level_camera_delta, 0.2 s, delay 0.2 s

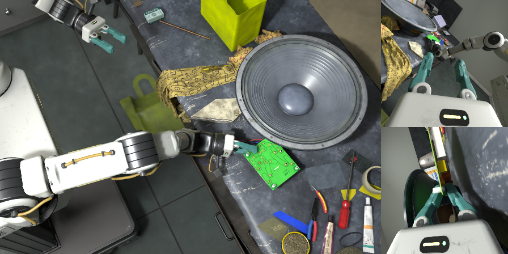R 178 1140 418, 99 10 -14, -10 99 2, 2. L -218 941 666, 83 7 -55, -50 -33 -80, 43. Camera 1189, -1 92 40, 100 1 0

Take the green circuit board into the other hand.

R430465484500465490498 L552546470453507532482
